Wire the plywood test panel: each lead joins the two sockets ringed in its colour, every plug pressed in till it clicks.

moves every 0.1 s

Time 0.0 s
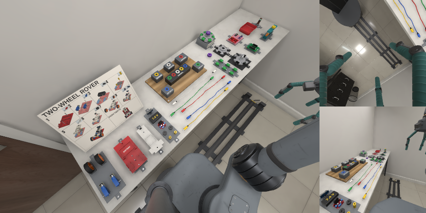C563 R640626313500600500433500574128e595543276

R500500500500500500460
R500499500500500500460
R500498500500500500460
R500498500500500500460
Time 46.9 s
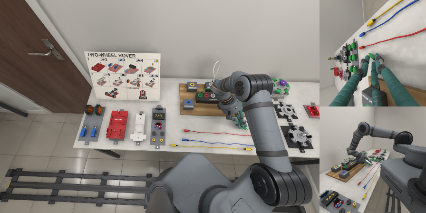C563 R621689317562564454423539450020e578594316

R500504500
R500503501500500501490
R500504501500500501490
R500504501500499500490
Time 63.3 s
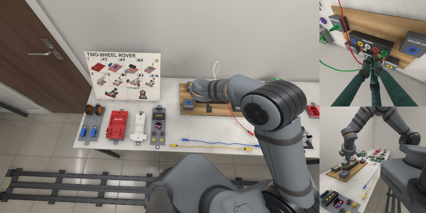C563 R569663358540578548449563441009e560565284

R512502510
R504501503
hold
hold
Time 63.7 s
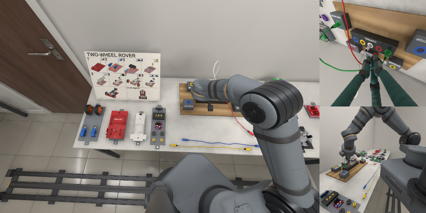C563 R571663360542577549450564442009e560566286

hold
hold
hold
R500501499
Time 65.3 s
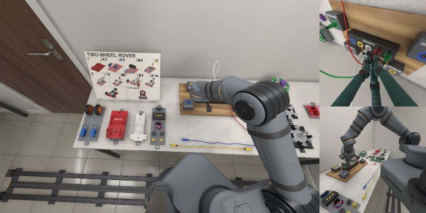C563 R572670362543576548451565441009e559571290

R500506500
R500506500
R500507500
R500509500
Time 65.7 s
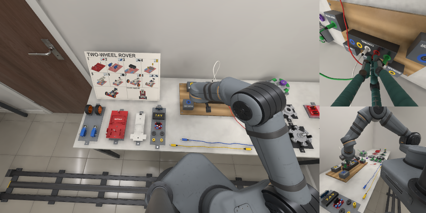C563 R572671362544576548452565442009e558572290

R500510500
R500510500
R501510500
R501510500
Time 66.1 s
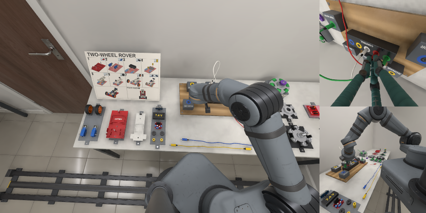C563 R572672362544575549452566442009e558574291

hold
hold
R501504500
R501499500
R501498500
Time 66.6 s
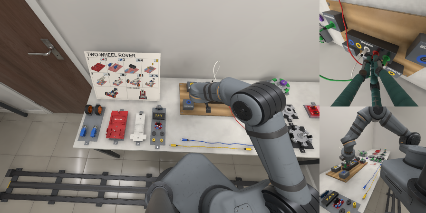C563 R572672361543577548452564441009e558572290

hold
hold
hold
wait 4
R500500500500500500500
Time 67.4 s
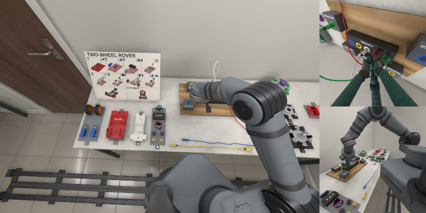C563 R572672362543577548451564441009e559572290

hold
hold
hold
R500500500500500500512
R500500499
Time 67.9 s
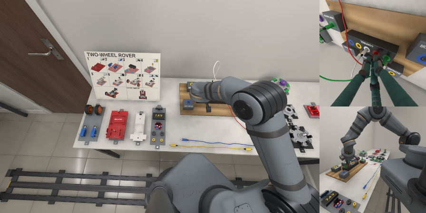C563 R572672362543577548451564441012e559572290

hold
hold
hold
R497492496500500499500
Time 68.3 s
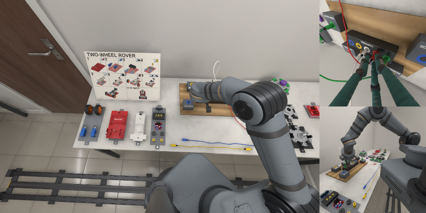C563 R572671361543577547451564441021e559572290

R494481491
R499475482498502499500
R509476472495506499500
R519483470492509498500
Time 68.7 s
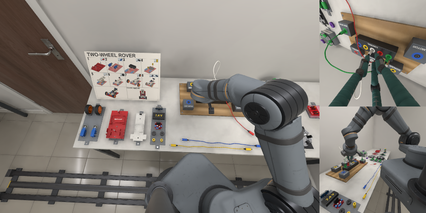C563 R573661352546578542449562440021e559564285

R526491472489512497500
R530497474488514496500
R531501475487515496500
R532503475487515497500
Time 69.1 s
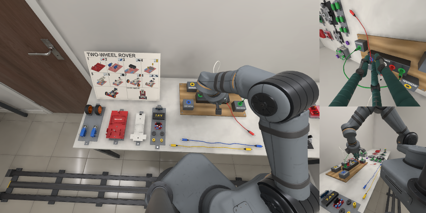C563 R586660341556581517440554441021e562560287

R532505476487515497500
R533507478488515496500
R533508480488514496500
R533509480488514497500
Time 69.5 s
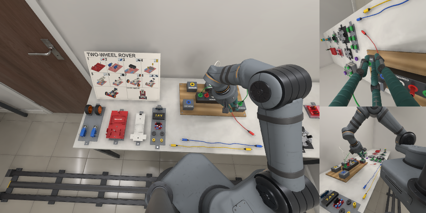C563 R601663331560579489429546446021e567564296

R533509481488514497500
R533511482488514496500
R533512482488514496500
R533513483488513496500
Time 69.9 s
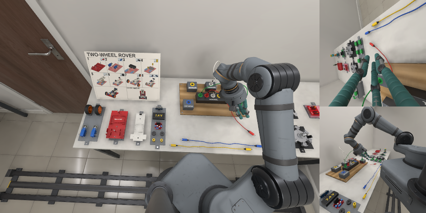C563 R615668323558571461421541455021e575573307

R534513483489513497500
R531512485492509498500
R525511488495505498500
R516506492
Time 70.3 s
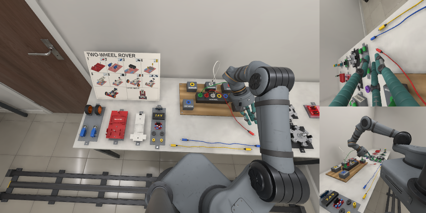C563 R628673316554564446416538461021e584583315

hold
hold
hold
R500500500500500500500
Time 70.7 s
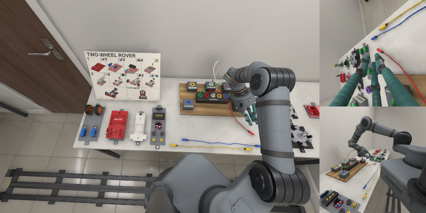C563 R628673316555564447417539460021e585584315

R501503498
R502510493
R503517488500499500500e504511493
R504524485e504513495
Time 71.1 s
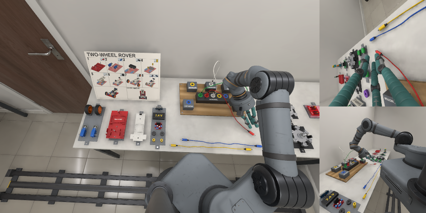C563 R629679313556564447417539460021e586586313

R504526486e504514499
R501522493e502512501
R500516497e501510501
R500512499e501508500
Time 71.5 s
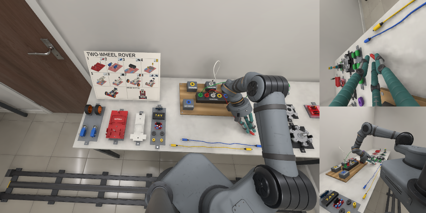C563 R630687309556564447417539460021e587592314

R500508500e501507499
R500506500e500503501
R500504501500499500479e499501500
R500504500500499501500
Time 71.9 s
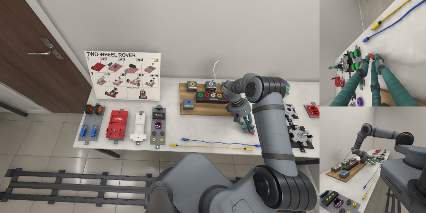C563 R631689310556564447418539459016e587594314

R500504500
R499503498
hold
hold
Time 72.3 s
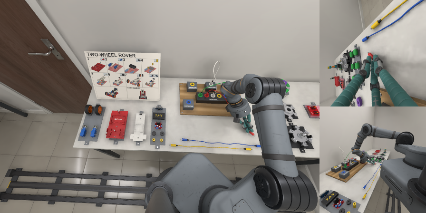C563 R631690310556564448418539459009e587594314

hold
hold
R499490499
R499477501501500502500
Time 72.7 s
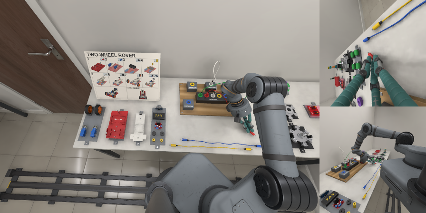C563 R630687310556565448417538459009e587593313

R500465507505500506500
R501459511509501510500
R502460514511501512500
R501465516512501513500
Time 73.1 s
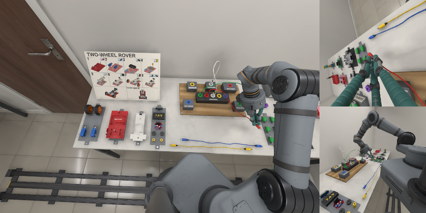C563 R630670315544579458412531464009e592574304

R501468518512501513500
R501469521513500513500
R501471523513500513500
R502473525513500513500
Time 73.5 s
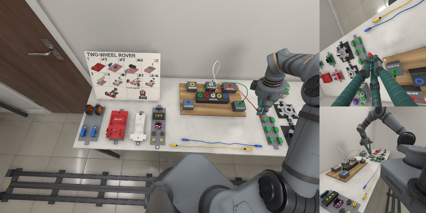C563 R631656325527593475407519470009e598561293

R502476528513500514500
R501478530513500514500
R501481532513500513500
R500484534513500513500
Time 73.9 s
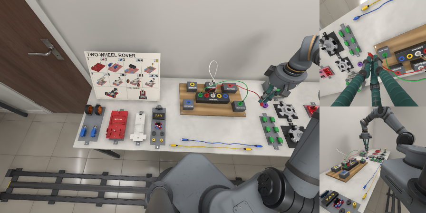C563 R631647338506600494404505472009e604559289

R499488536513500513500
R498492537514501513500
R496497538514501514500
R494501538514500514500
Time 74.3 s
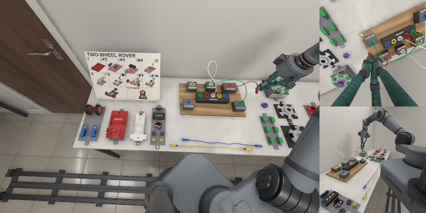C563 R630644355485598514405490472009e611564292

R492506538514500513500
R491510537514501513500
R489514535514501513500
R488519533514501513500
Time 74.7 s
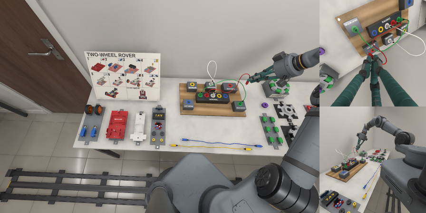C563 R625648370467588533408477468009e618574296

R488527529513501513500e515533504
R488532525511500512500e512536504
R489531518508500508500e507529504
R490526511504501504500e502520503
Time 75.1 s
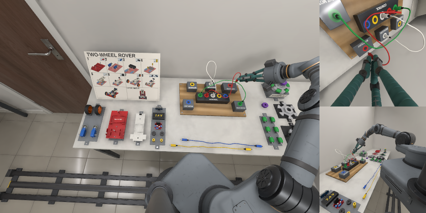C563 R620660380454577544412468464009e623588299

R494516504
hold
hold
R499501500
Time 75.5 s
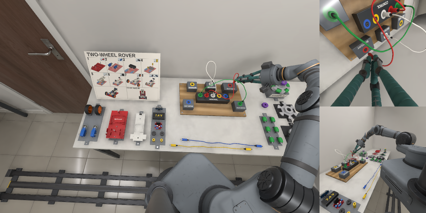C563 R620663380454577545412468465009e623591299

hold
hold
R497506501503500497500
R494513501506500495500
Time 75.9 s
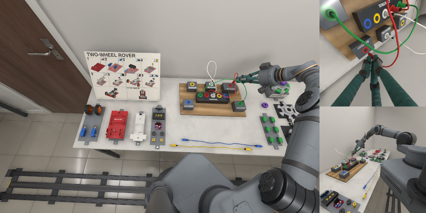C563 R618665381456577547411471464009e622590298

R495515500505500495500
R498513500
R499510500501500499500
R500508500
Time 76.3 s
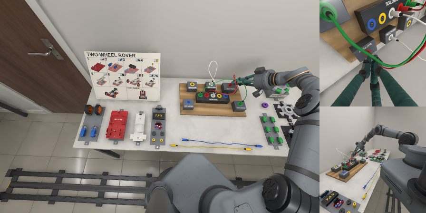C563 R617670381459576550410476463009e621591296

R500506499
R500508500
R500510500
R500512500
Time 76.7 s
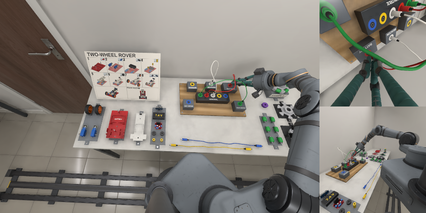C563 R618671382459575551410476463009e622592297

R500514499
R500515499
hold
hold
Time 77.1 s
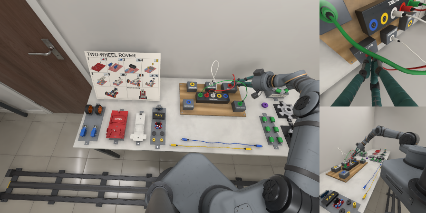C563 R618672382458575552410476463009e622593297

hold
R500505500
R500500499
R500499500
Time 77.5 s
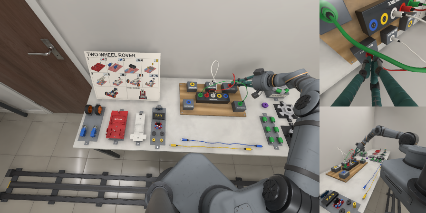C563 R617672381459576550410476463009e621592296

hold
hold
hold
hold
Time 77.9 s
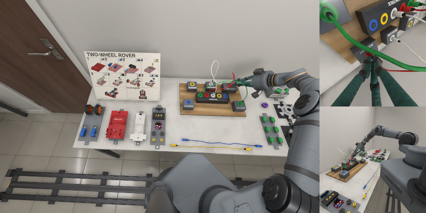C563 R617672381459576550410476463009e621592296

R500498500
hold
hold
R500498500500500500500
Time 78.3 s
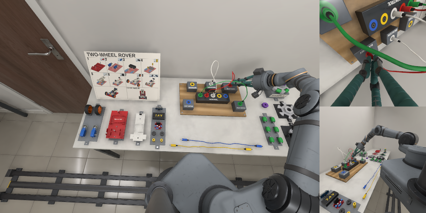C563 R617672381459576550410476463009e621592296

hold
hold
hold
hold
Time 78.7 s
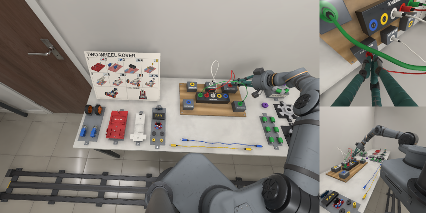C563 R617672381459577550410476463009e621592297

hold
hold
R500500500500500500500
hold
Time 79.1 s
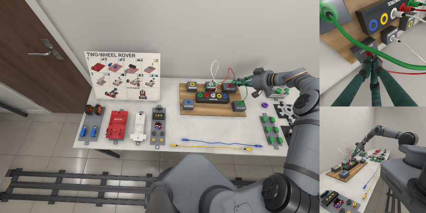C563 R617672381459577549410476463009e621592297

hold
hold
hold
hold
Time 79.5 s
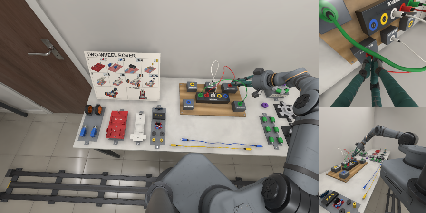C563 R617672381459577549410476463009e621592297

hold
hold
R500500500500500500512
hold
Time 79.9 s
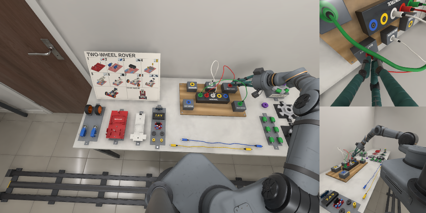C563 R617672381459577549410476463013e621592297

hold
hold
R501498498
R505488493
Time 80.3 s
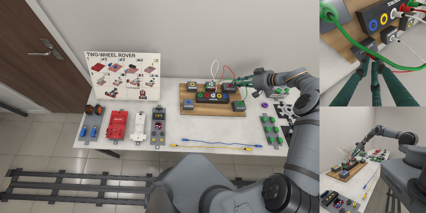C563 R618671380459577549410476463021e621591297

R509477487
R513471478499499497500
R515469472496497492500
R514473471493495488500
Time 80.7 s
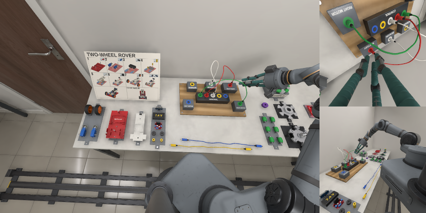C563 R624658371465581546409483461021e622580290

R511479472492494486500
R510484471491494485500
R510486469491495484500
R508489468491494483500
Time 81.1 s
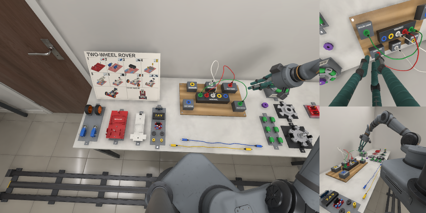C563 R628651358482592534410499456021e616567284

R507492467491494483500
R505495466491494484500
R503497466490494484500
R502500466490495484500
